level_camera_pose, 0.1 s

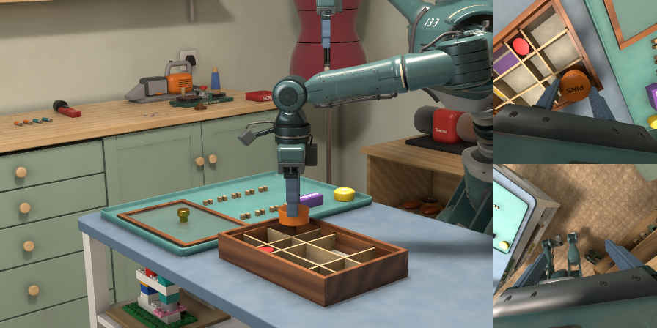R 207 173 2057, 0 100 0, 7 0 100, 110. L 74 412 1354, 0 100 0, 12 0 99, 55. Base. Camera 495, -1 24 97, 100 3 0
R552543764500600500507500600110 L519603588500600500512500599055 B500500500

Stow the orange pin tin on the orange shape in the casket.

L518605589500600500513500599051
